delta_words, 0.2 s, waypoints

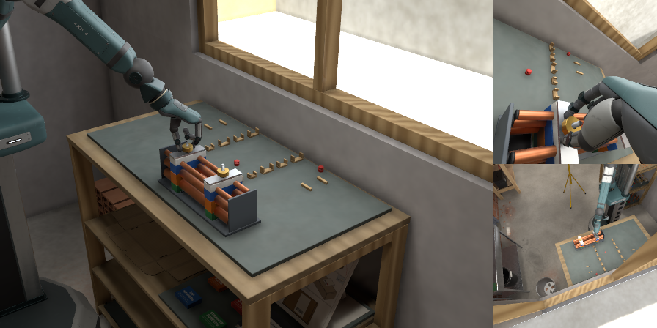R -162 709 1426, -1 100 0, 100 1 -2, 10, tips 7 27 125, 24 59 125, 7 45 71. Base. Camera 853, 0 47 88, 100 1 0

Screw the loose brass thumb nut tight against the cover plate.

R right 1 near 2 tipaway 0 close 9t513516495i495488494m500500500 B500500499
